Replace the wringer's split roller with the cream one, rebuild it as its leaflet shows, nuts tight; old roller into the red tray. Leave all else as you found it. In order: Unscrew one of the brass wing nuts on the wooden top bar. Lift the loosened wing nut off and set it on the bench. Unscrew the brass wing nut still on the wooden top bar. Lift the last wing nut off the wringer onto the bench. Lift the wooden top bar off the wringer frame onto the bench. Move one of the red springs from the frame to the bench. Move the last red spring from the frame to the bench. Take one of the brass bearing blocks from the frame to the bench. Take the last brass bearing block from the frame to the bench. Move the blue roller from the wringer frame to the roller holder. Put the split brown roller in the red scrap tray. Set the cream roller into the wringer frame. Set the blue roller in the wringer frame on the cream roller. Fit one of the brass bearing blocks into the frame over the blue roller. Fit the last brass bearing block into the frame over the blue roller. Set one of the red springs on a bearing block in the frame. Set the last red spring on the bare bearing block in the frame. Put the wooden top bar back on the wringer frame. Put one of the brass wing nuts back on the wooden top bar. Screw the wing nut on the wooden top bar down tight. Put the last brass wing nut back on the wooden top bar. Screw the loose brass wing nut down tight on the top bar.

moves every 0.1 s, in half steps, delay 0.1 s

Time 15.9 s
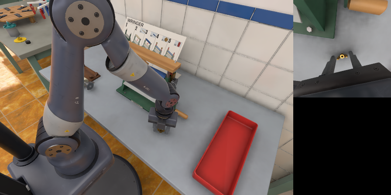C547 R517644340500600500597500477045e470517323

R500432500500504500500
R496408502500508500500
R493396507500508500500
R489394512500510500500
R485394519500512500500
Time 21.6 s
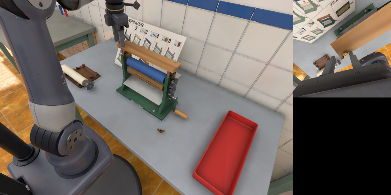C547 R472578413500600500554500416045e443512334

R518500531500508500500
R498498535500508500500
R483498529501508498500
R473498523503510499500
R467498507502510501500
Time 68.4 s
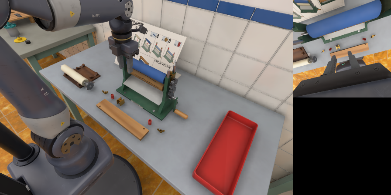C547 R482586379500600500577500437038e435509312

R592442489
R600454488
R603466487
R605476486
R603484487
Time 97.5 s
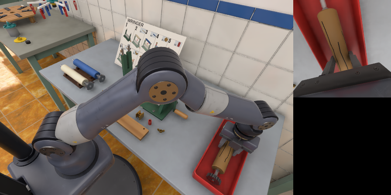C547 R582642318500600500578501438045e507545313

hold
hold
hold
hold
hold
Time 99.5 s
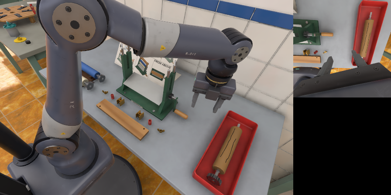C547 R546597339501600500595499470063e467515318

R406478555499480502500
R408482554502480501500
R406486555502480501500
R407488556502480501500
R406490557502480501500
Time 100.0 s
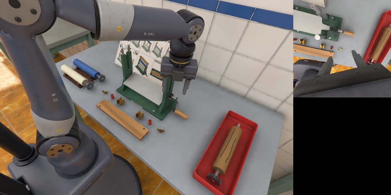C547 R520593354501600500599499489063e448510317

R404492556500480500500
R404494556499480502500
R406496557501480503500
R409498557502482501500
R407498556502482501500
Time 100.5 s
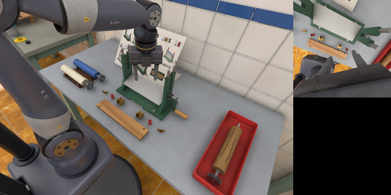C547 R494592369501600500600499507063e436509313

R406498557502480501500
R406500557501480503500
R406502557501480503500
R406502557502480501500
R406504557502480501500
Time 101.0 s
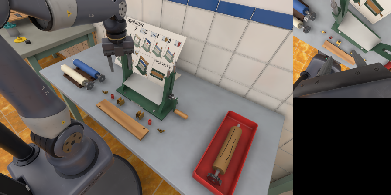C547 R468592384501600500597499526063e434509311

R406506557502480501500
R408508558501480503500
R408508558501482503500
R405510559502482501500
R406514557502480501500
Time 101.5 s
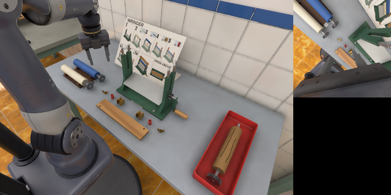C547 R443594400501600500590499543063e435509320

R406516557501480503500
R408520558501480503500
R409524557502480501500
R409528557502480501500
R411534553502480501500
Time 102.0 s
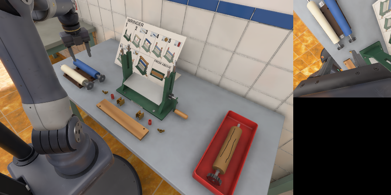C547 R417600415501600500580500560063e430513336

R414542553500480500500
R418552551502480501500
R429562544501482503500
R446570534501484503500
R463570523502484501500
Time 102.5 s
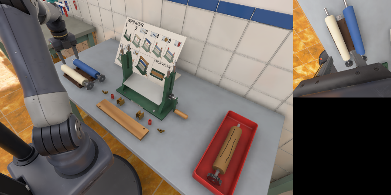C547 R397615427500600500568500573063e420521354

R481556514502488501500
R494538506502492501500
R499518502
hold
R501500498
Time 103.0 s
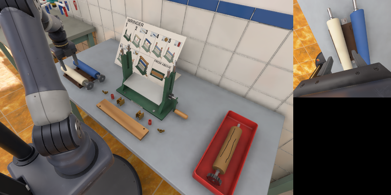C547 R394624429500600500563500578063e418524358

hold
R501504498
R501516498
R499530497
R499546497
R501552498
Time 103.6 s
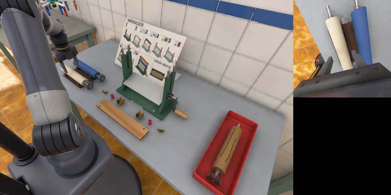C547 R394631428500600500563500578063e417526361

R503546499
R501532498500500500500
R501522498
R501514498
hold
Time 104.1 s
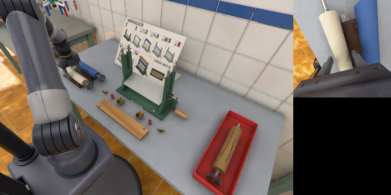C547 R394640428500600500563500578063e416529365

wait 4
R502500497
R504500498
hold
hold
hold
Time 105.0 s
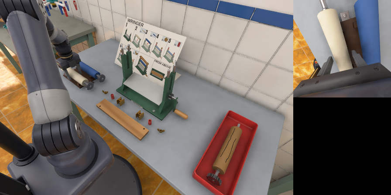C547 R395640428500600500563500578063e416529365

R501498498500500500460
R501498498500500500460
R501498498500500500460
R501498498500500500460
R501498498500500500490
R501498498500500500490
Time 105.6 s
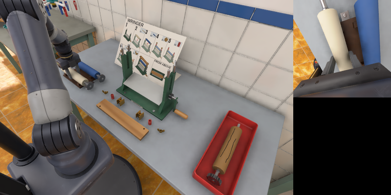C547 R395640428500600500563500578045e416529365

R501492498500500500490
R501478498
R501452498
R500424500
R501402498
R508390496
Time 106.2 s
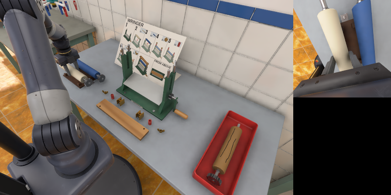C547 R395629428500600500563500578045e418524359

R516386494
R524392492
R532394488
R544396484
R554402481
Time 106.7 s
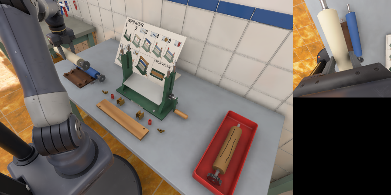C547 R401600426500600500563500578045e424517347

R565410479
R572420476
R578428473
R588436470
R593446469
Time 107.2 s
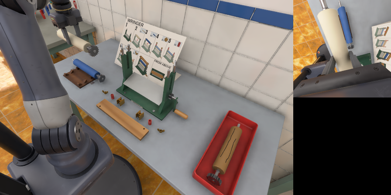C547 R420579420500600500563500578045e431512335

R597454467
R598462465
R600468466
R603474465
R606478465
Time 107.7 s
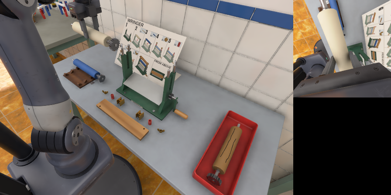C547 R446569411499600500563500578045e436510327

R606484465
R606488465
R606492465
R604494464
R604498464
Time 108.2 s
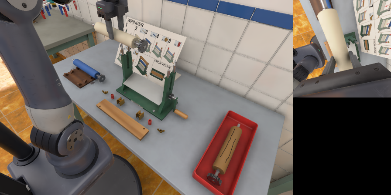C547 R474566402499600500563500578045e441510325

R604500464
R599504468
R584508472
R556514482
R531512490
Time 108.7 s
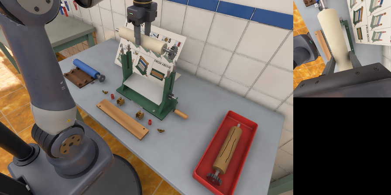C547 R499568394499600500563500578045e448511327

hold
hold
hold
hold
R499496497
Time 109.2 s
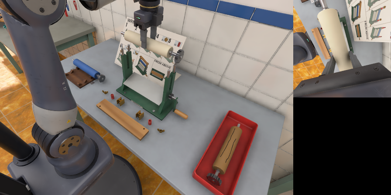C547 R501570394500600500563500578045e448512328

hold
hold
R498510499
R497532501
R497558501
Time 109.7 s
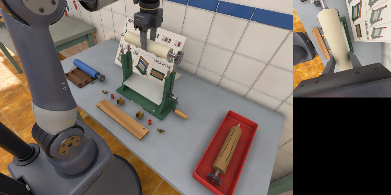C547 R501574394500600500563500578045e448512328

R498572499
R499570497
R499558497
R499544497
R499536497
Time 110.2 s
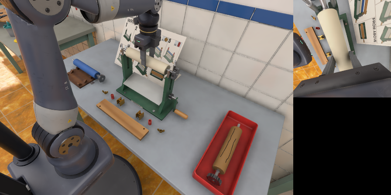C547 R501593394500600500563500578045e450512330

R499540497
R498548499
R500554500
R501552498
R498546499
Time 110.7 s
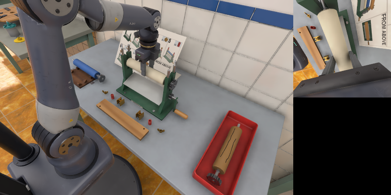C547 R501608394500600500563500578045e453514334

R498534499
R500520500
R499512497
R498502499
R498500499
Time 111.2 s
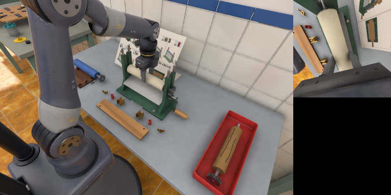C547 R501614394500600500563500578045e455515336

hold
hold
R500494500
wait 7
R498498499500500500518
hold
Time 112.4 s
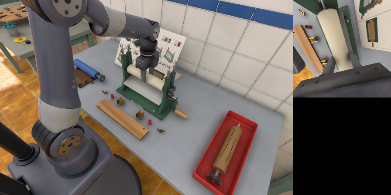C547 R501614394500600500563500578046e455515336

hold
hold
R501498498
R499484497
R499464497
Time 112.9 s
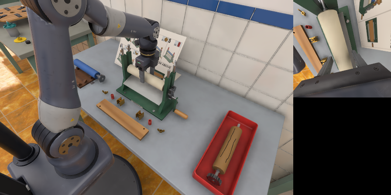C547 R501612394500600500563500578063e454515335

R498434499501500498500
R496410502
R484402506
R472406513
R457414521
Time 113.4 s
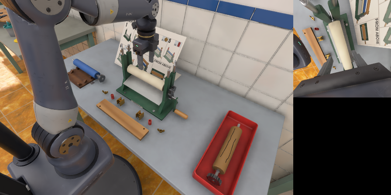C547 R498590395501600500563499578063e448512329

R443424531
R431440538
R421450543
R415462544
R411472546
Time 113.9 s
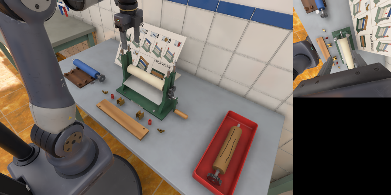C547 R478574406501600500563499578063e443511329

R410482548
R409488550
R410494548
R410498548
R410504548
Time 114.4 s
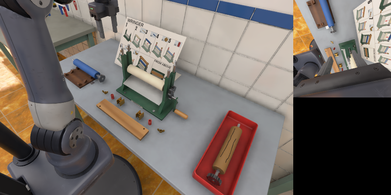C547 R453571420501600500563499578063e438513336

R410508548
R413516547
R413526547
R417538545
R422546541
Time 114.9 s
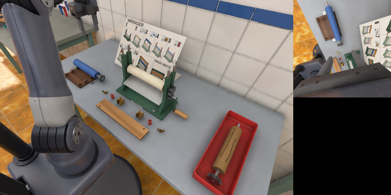C547 R429577433501600500563500578063e432517349

R428558539
R436570534
R448580528
R457588521
R466594518
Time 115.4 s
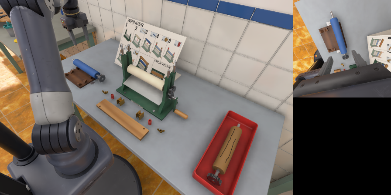C547 R412597442501600500563500578063e426524360

R475596512
R486594507
R491586503
R494566501
R498544499
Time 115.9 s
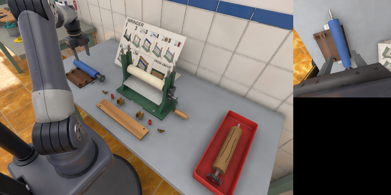C547 R408621445501600500563500578063e423530368

R501520498502500501500
hold
hold
hold
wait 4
R501510498
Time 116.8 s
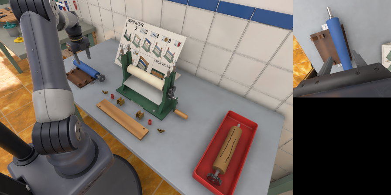C547 R408624445500600500563500578063e423531369

R501526498
R499544497
R499552497
R501546498
R502536497
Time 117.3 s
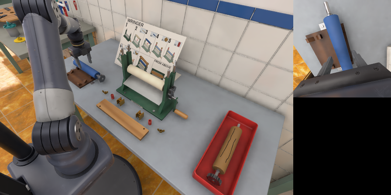C547 R408634444500600500563500578063e422534373

R501524498
R501518498
hold
hold
hold
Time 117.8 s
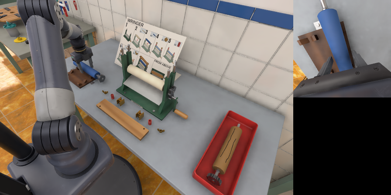C547 R408640445500600500563500578063e422536374

R499498497500500500460
R499498497500500500460
R501498498500500500460
R501498498500500500460
R499498497500500500490
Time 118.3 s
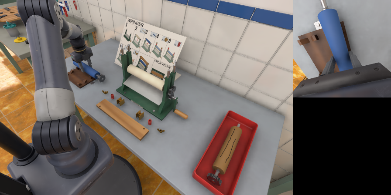C547 R408640445500600500563500578045e422536374

R499498497500500500490
R501490498500500500490
R501474498
R501446498
R500420500
R501398498
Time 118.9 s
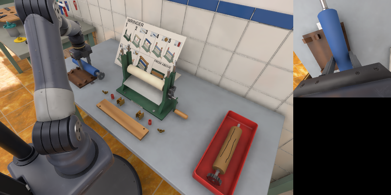C547 R408631444501600500563500578045e422533371

R505388496
R510386492
R516388491
R522388486
R528390483
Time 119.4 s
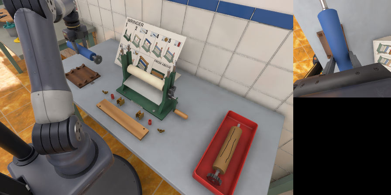C547 R411601443500600500563500578045e425525361

R538398480
R547402474
R558408467
R566418463
R574430458
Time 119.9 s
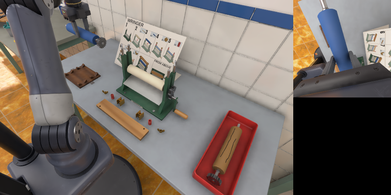C547 R425577435500600500563500578045e431518351

R582442454
R587456450
R591466448
R592476449
R595486448
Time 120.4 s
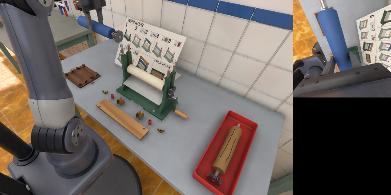C547 R448567422500600500563500578045e438513338

R594492445
R597494445
R597496445
R593496447
R596498447
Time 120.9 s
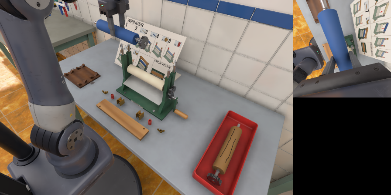C547 R474566408500600500563500578045e442511330

R596500447
R594502445
R589504449
R573506460
R548508472
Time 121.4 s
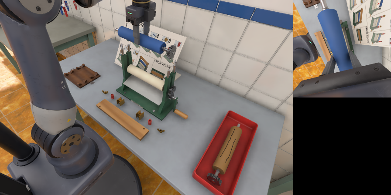C547 R498568395500600501563500578045e447511328

R524508485
R509502494
hold
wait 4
R498496499
hold
